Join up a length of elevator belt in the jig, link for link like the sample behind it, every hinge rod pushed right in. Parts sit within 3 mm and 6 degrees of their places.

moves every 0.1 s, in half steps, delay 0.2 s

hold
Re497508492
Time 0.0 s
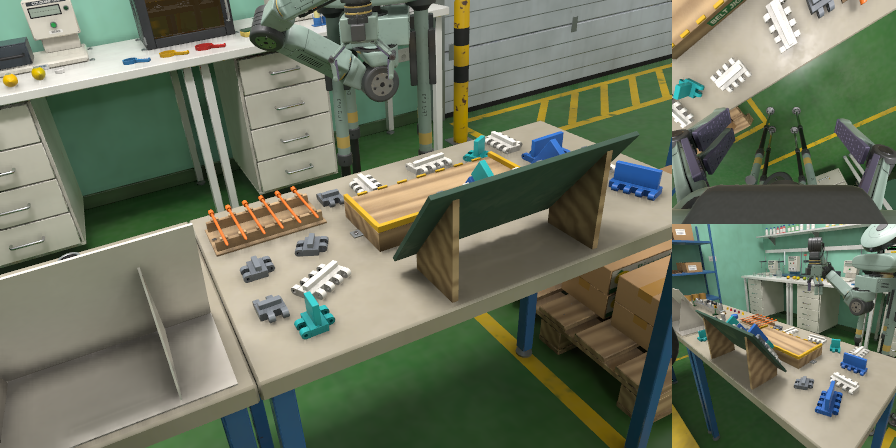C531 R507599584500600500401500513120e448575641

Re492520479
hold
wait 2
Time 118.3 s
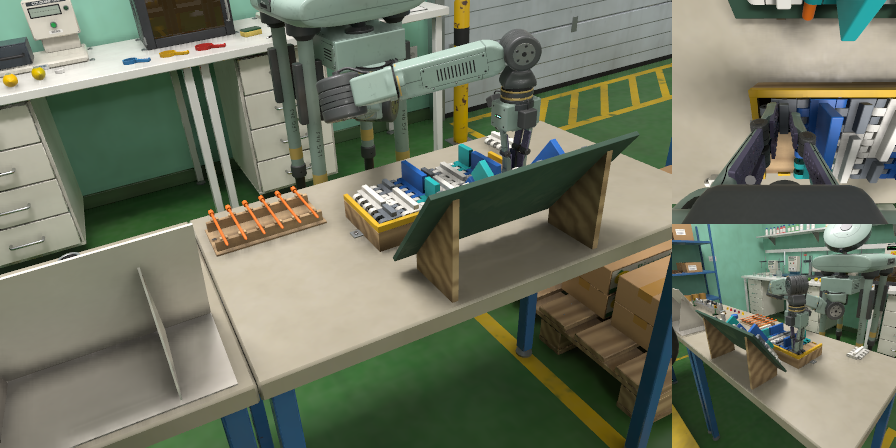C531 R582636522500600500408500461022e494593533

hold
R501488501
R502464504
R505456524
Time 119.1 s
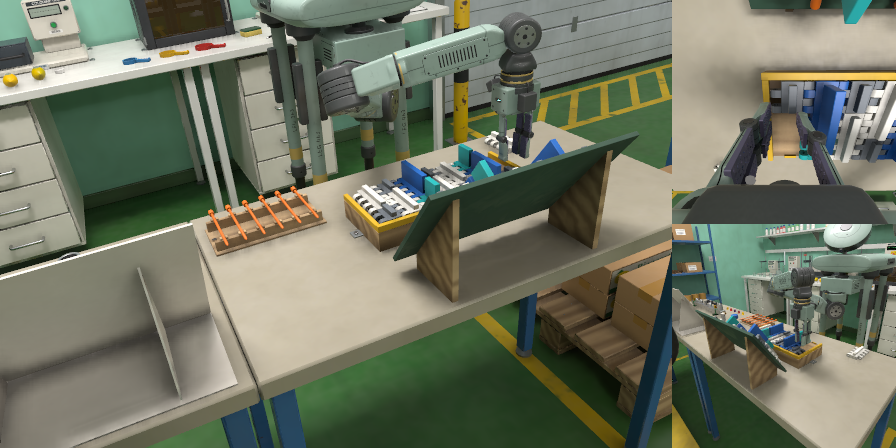C531 R584629532500600500408500461032e496589534

R524510617
R524512617e545502491
R525516618e555506489
R526518617e562500493
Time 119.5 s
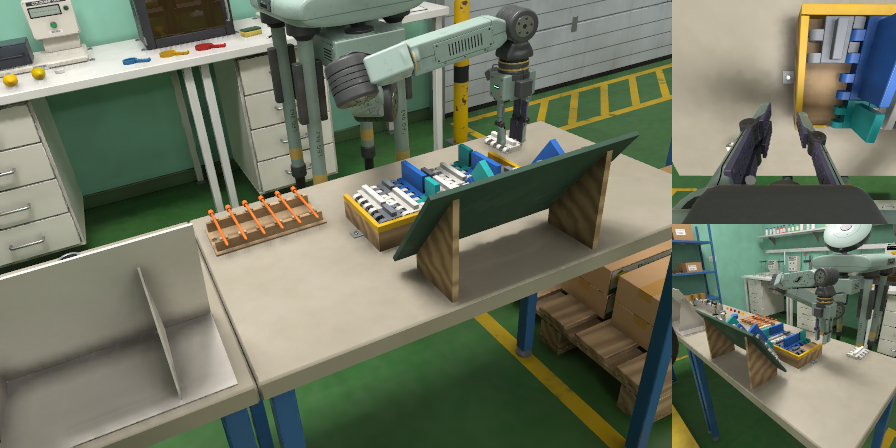C531 R589631556500600499408499460032e503586534

R526522617e576510490
R525522615e582510493
R525526610503498500500e588516495
R519530590e581522497
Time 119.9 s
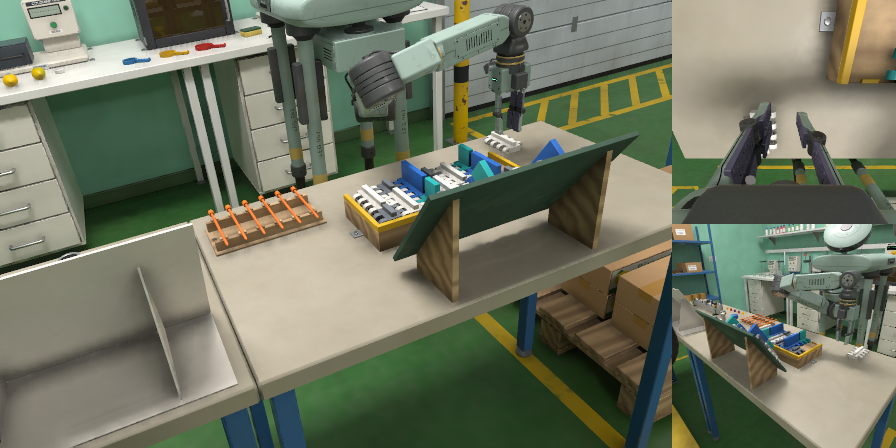C531 R594635580500600499408500460032e518587533

R511536561e556524496
R506532534
hold
hold
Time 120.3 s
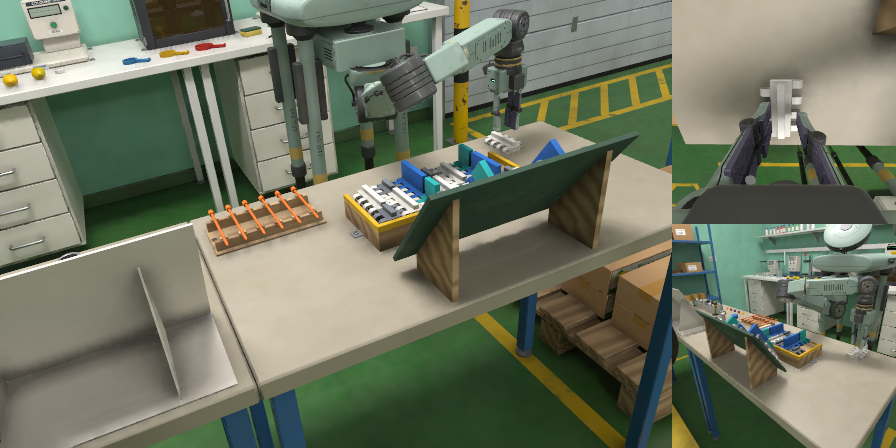C531 R596641593500600500409499460032e530590533

hold
hold
R500512500
R500522500
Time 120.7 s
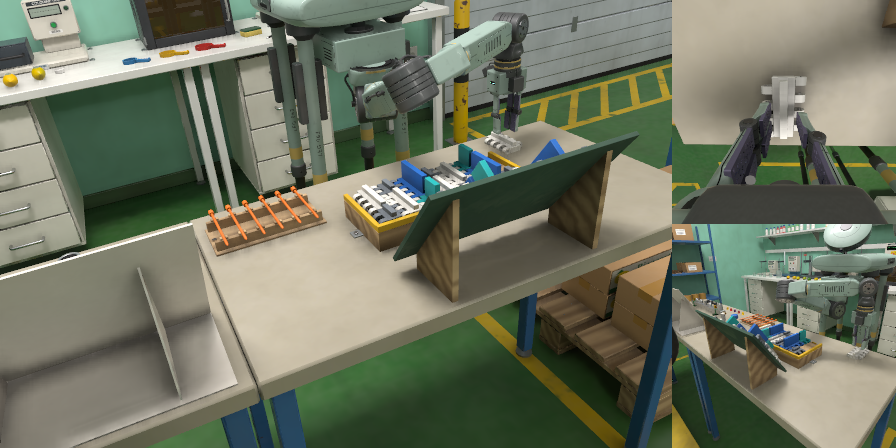C531 R596642594500600500409500460032e530590533

R500528500
R500524500
R500516500
R500508500
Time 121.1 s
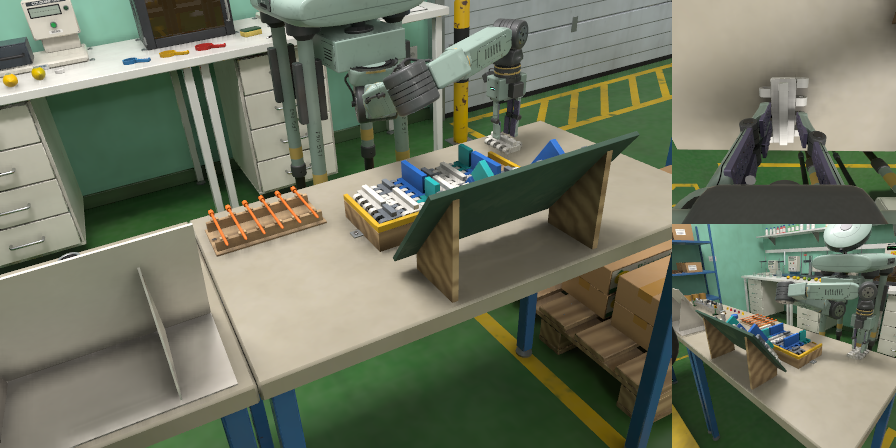C531 R596647594500600500409500459032e531592532

hold
hold
R500500500500500500468
hold
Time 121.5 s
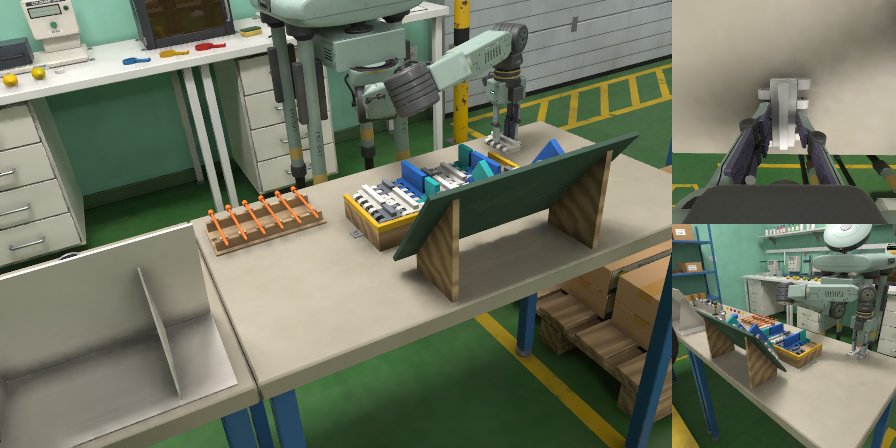C531 R596648594500600500409500459032e531593532

hold
hold
hold
hold
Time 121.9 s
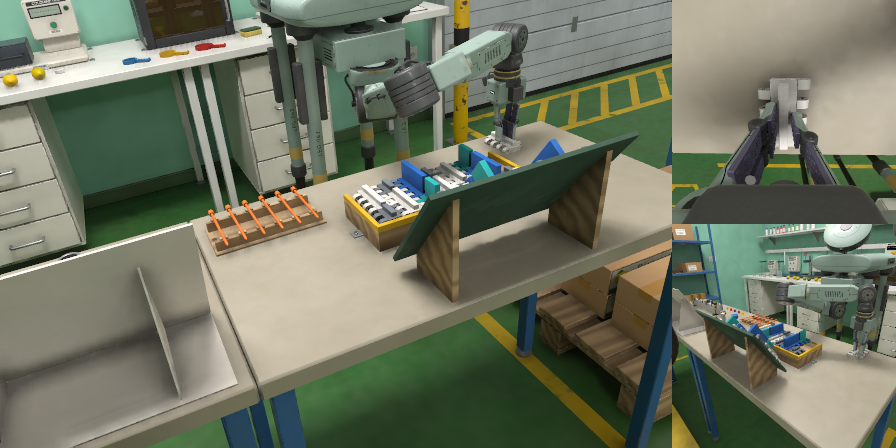C531 R596648594500600500409500460012e531593532

hold
hold
R500496500
R500478497
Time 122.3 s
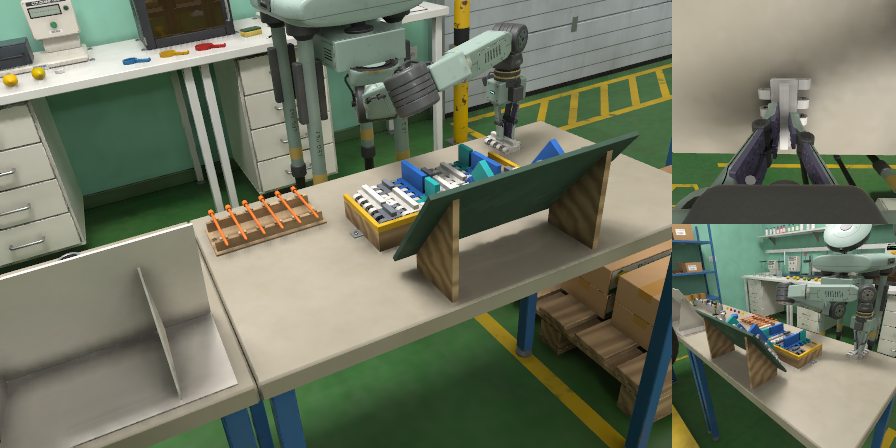C531 R596648594500600500409500460011e531593532

R497460492
R487448471
R476448447
R470448427
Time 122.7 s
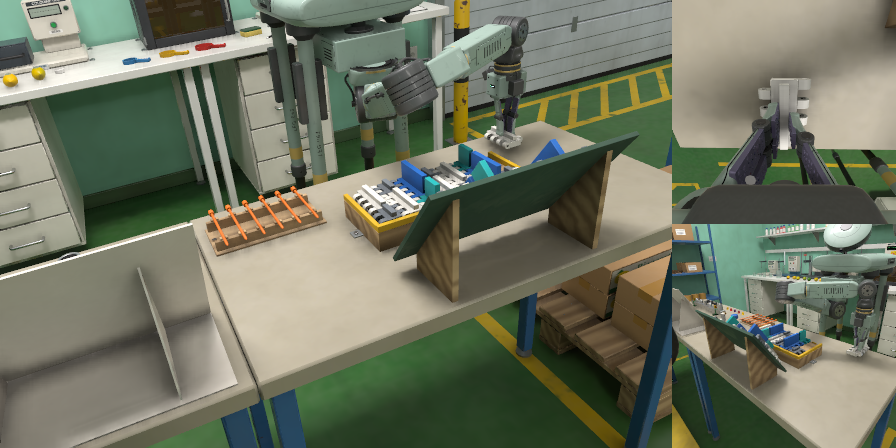C531 R596641591500600500409500459011e528591532

R467452419
R463456412
R461460410e426508499
R461472410e420488512
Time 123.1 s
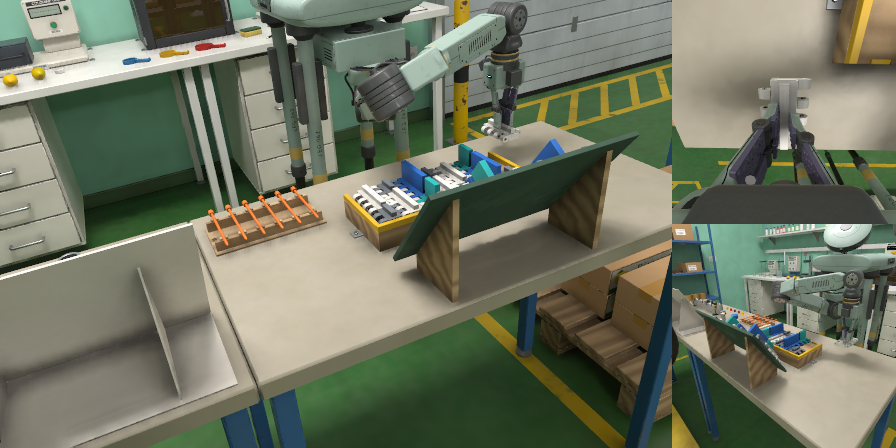C531 R589631575500600501409501459011e513593530

R461482407e423488514
R458490402497502500500e428502511
R460494406e434496517
R464500413e442496517
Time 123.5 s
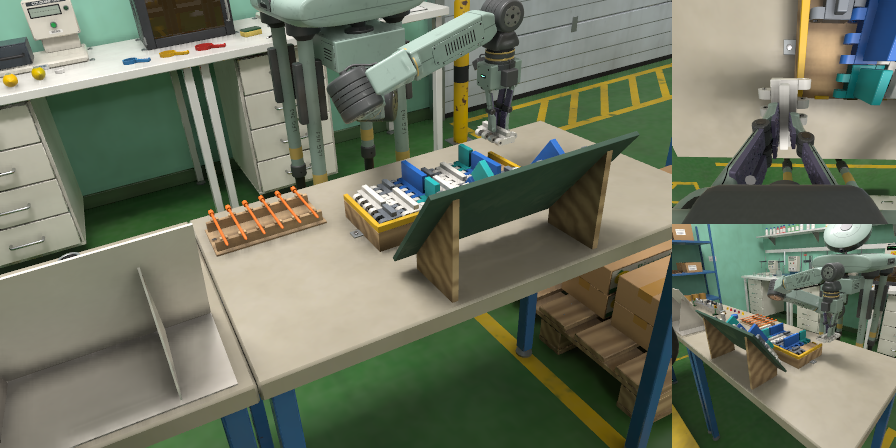C531 R581626556500600501408500460011e498593532

R470506427e461506509
R483522451e479518499
R494534472
R500524489
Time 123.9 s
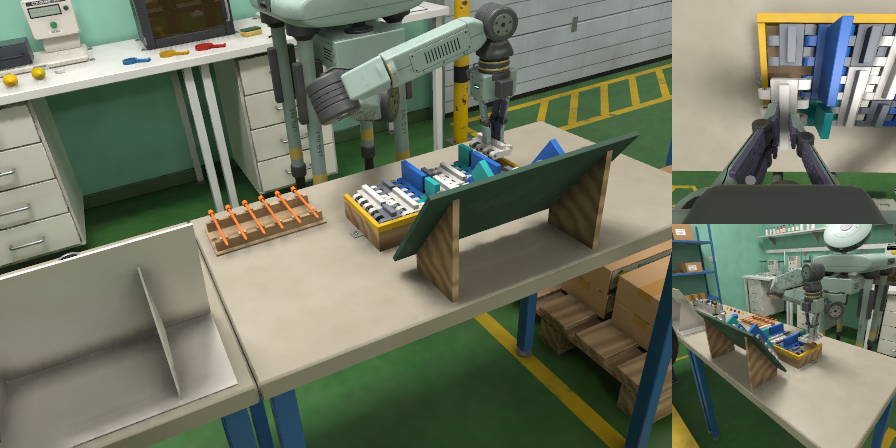C531 R575628541500600500408500460011e489594534

R500510497500500500500
hold
hold
hold
R501502501
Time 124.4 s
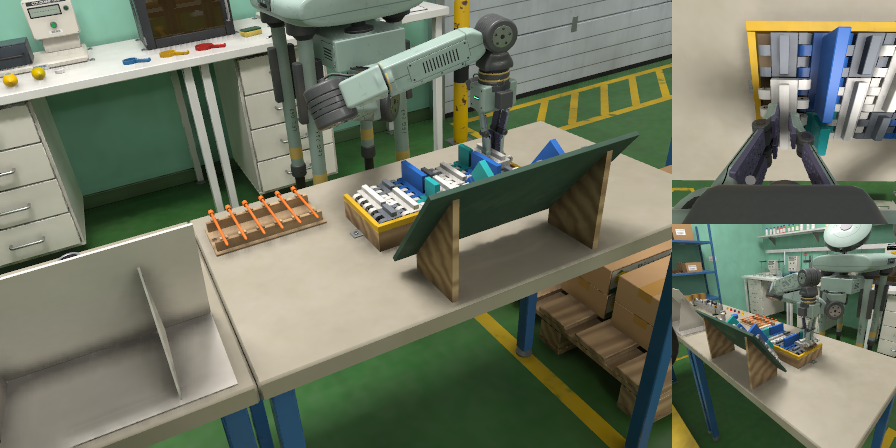C531 R575631539500600500408500460011e488596533

R501504501
R500508500
R500510500
R500510500
R500510500
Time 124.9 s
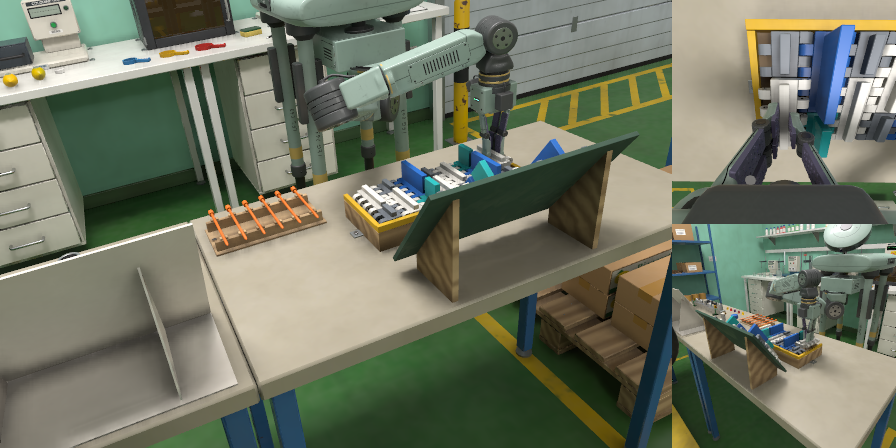C531 R575633539500600500408500460011e488597533

R500510500e496494504
R500512500e493486507
R500510500e493480510
R499510499e492484509
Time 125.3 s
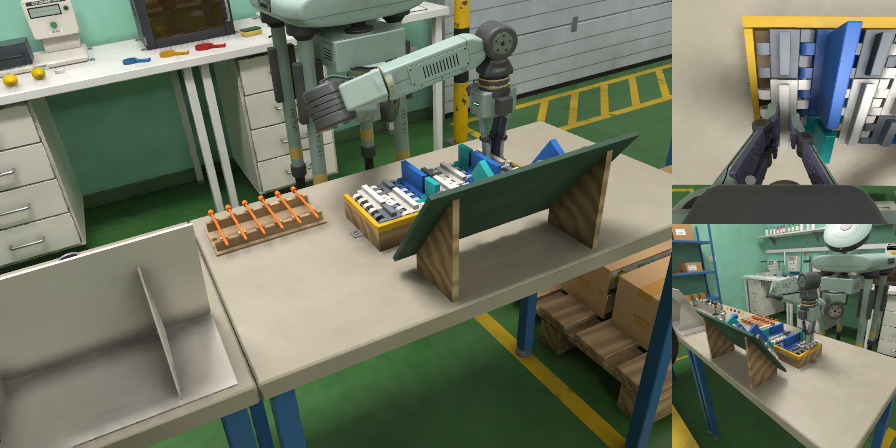C531 R575635539500600500408500460011e487596534

hold
R500502500
hold
hold
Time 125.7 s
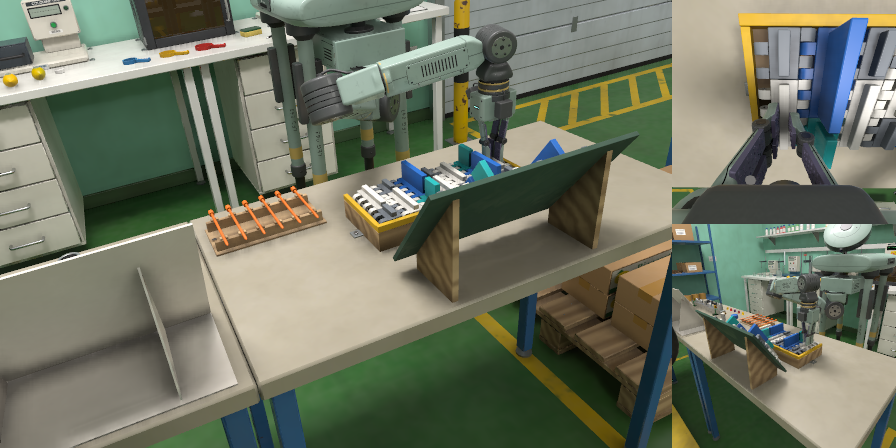C531 R575636539500600500408500460011e486594535

R500502500500500500521
hold
hold
hold
hold
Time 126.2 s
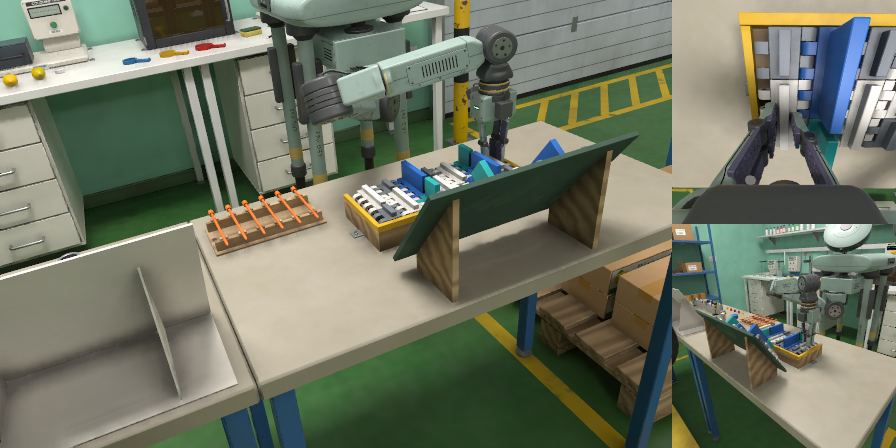C531 R575637539500600500408500460027e486594535

hold
R500486500
R500460500
R500440500
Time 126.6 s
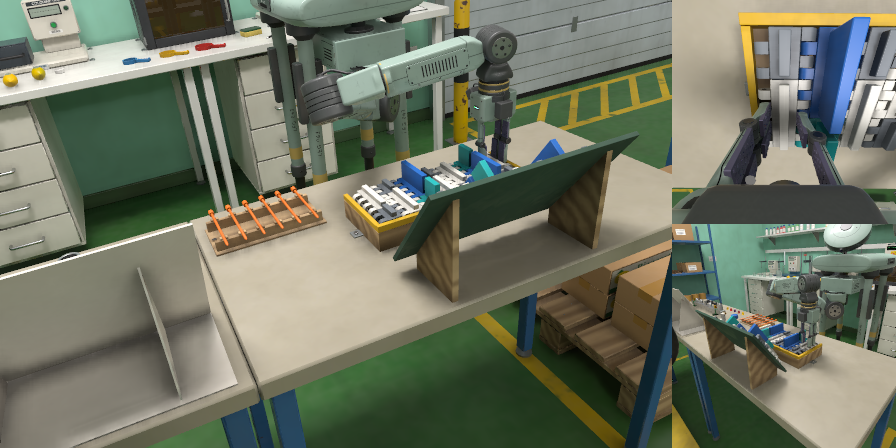C531 R575636539500600500408500460032e486594535

R500430500
R500444500
R500470500
hold
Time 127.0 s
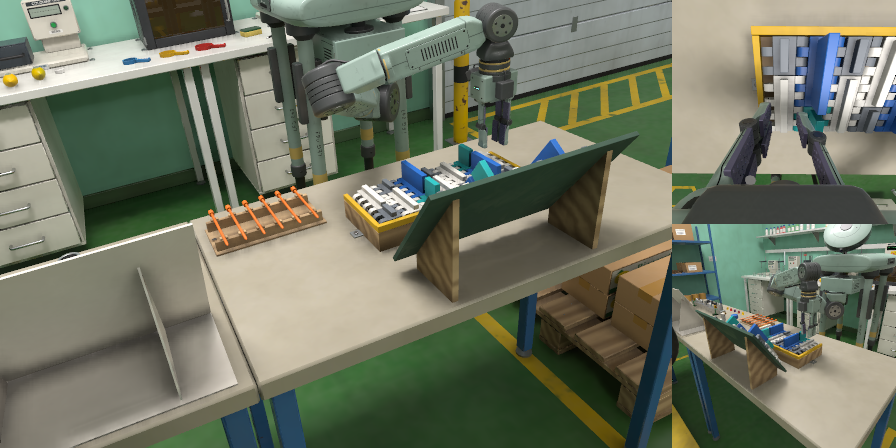C531 R575623539500600500408500460032e488588537

hold
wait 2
B499499500
B495495500
B489489500
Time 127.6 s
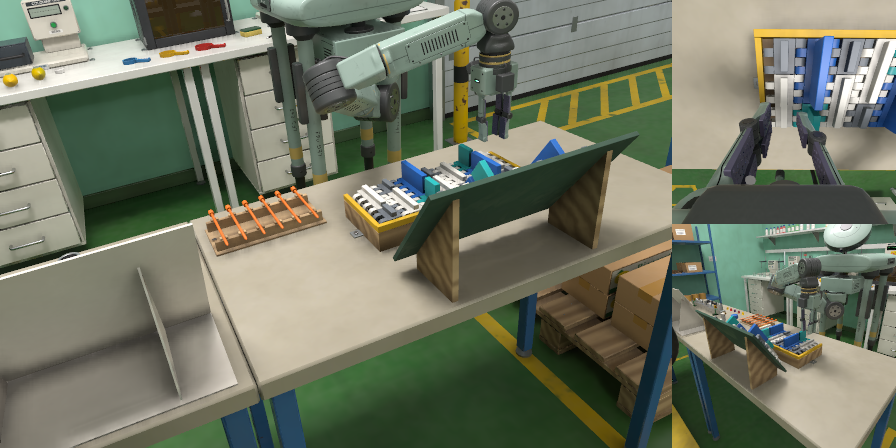C531 R575622539500600500408500460032e488588537

B483482500
B477476500
R499500501 B473471500
B469467500
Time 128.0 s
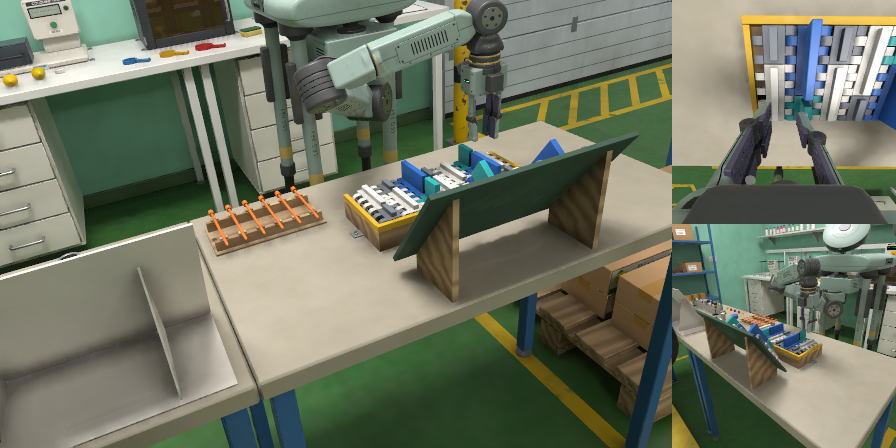C531 R566622542500600500408500460032e480588540

B464463500
R497498500 B462460499
B459457499
B458456500
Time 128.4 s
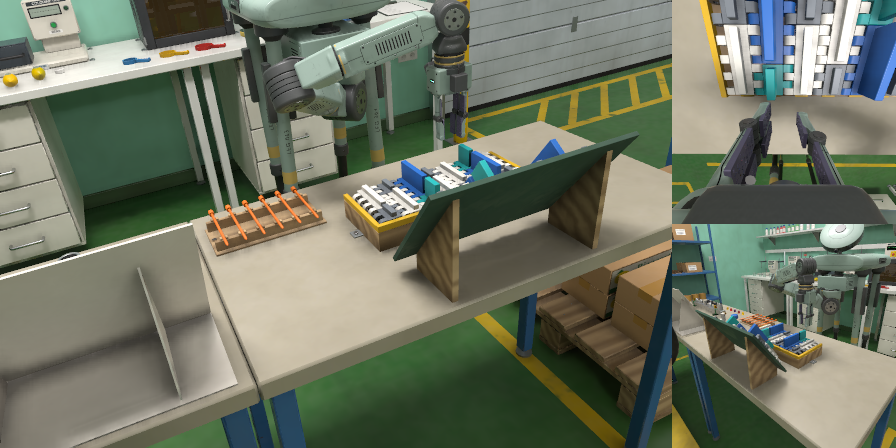C531 R547622550500600500408500460032e461588547

B458456500
B459457500
B461458500
B462460500
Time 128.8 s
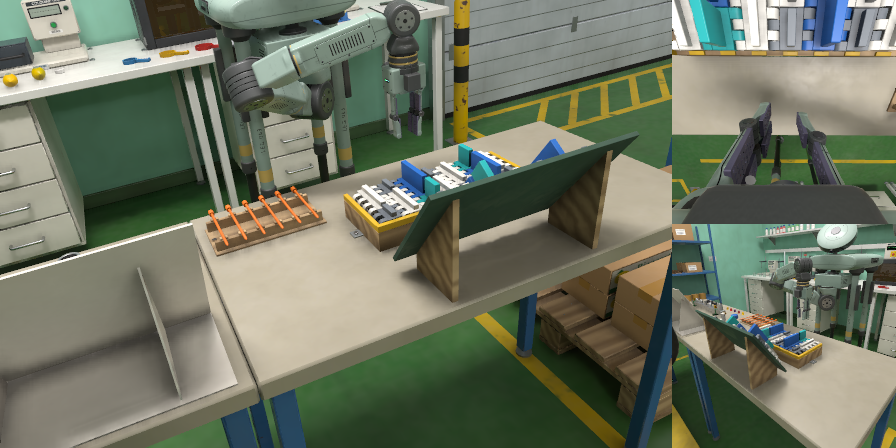C531 R524622558500600500408500460032e437588556

B465463499
B469468499
B473472500
B478477500
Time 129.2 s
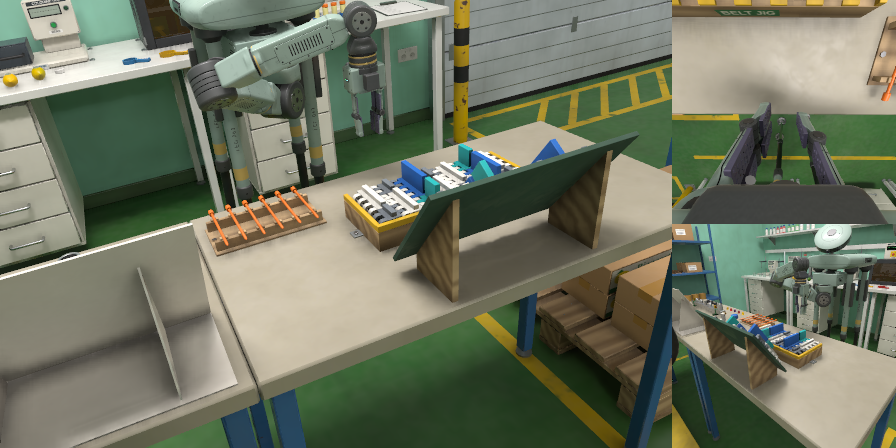C531 R503622565500600500408500461032e417588563

B484482500
B490489500
B496495500
hold
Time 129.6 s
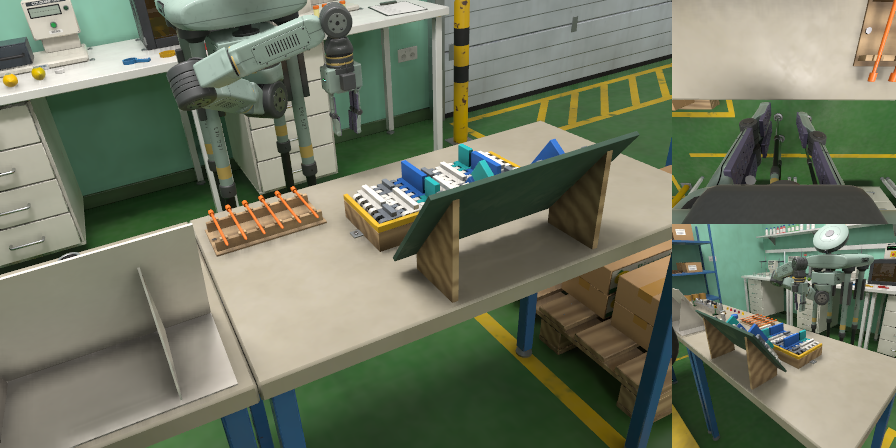C531 R493622569500600500408500460032e407588567

hold
hold
hold
R478506485496500499492
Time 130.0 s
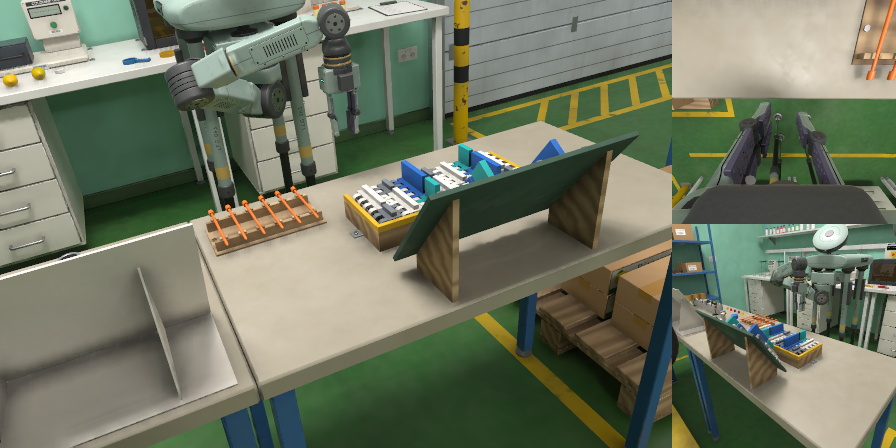C531 R493622569500600500408500460032e407588567

R455514466490500496500
R432522449483500492500
R424526441477500489500
R415532435474500489500e395532549
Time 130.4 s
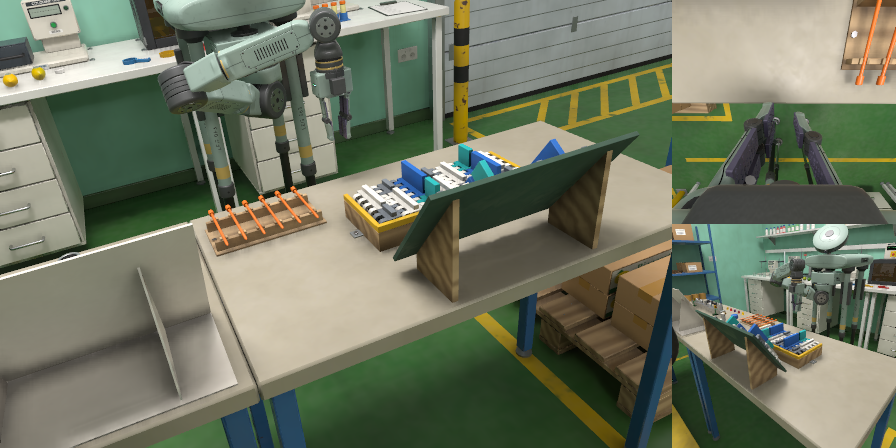C531 R485625563503600494408500460024e398592569

R415536435474500489500e392520566
R420538439476500491500e407530563
R424542441477500492500
R442542456483500495500
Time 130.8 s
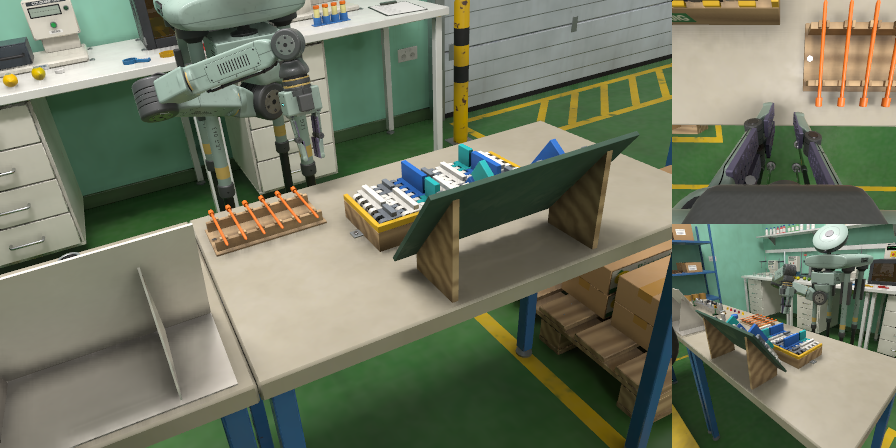C531 R468632550511597476408501460024e376599580

R464540474490500496500
R484526488
hold
hold
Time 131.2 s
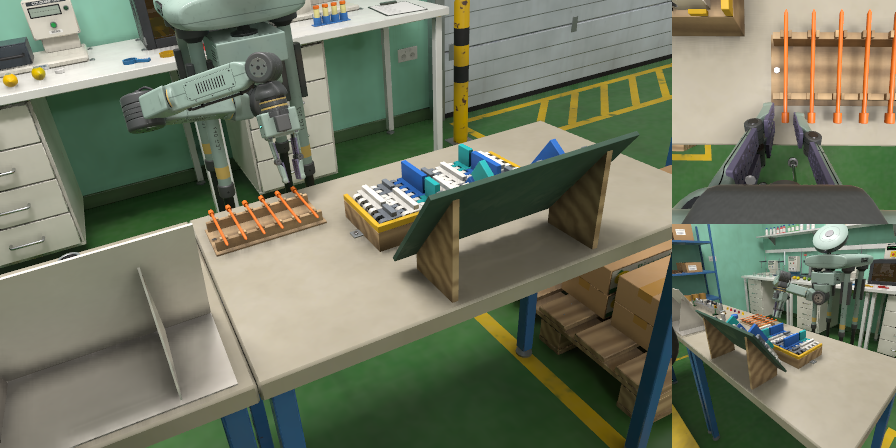C531 R460640543514594469408501460024e367608586

hold
hold
R501512501
R503524500500500503500
R503532500
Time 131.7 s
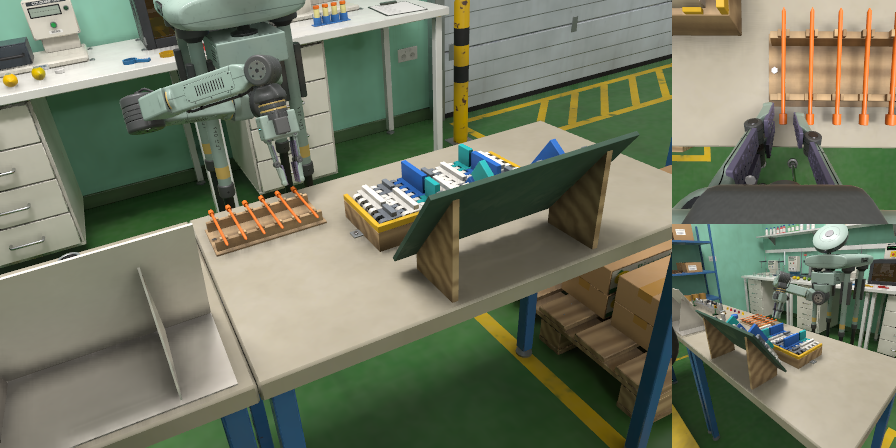C531 R460640543514594469408500460024e367608586

R500526500
R500518500
R500510500
hold
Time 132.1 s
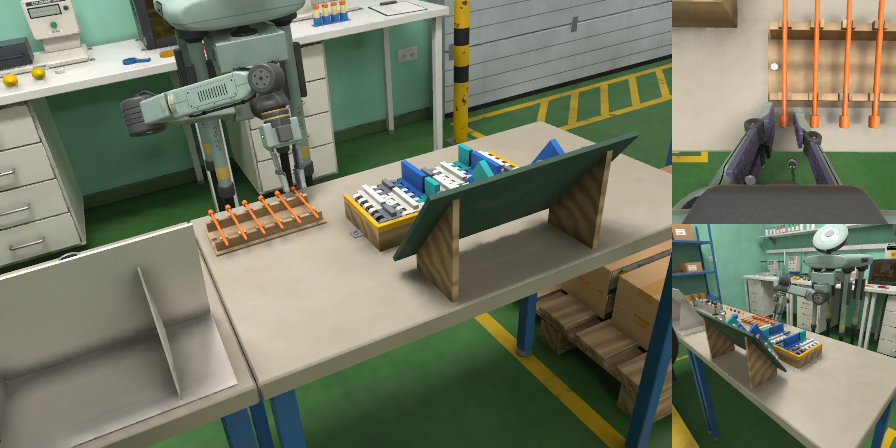C531 R460646543513594469408499460024e367610585

hold
R500500500500502500476
hold
R500500500500500500500
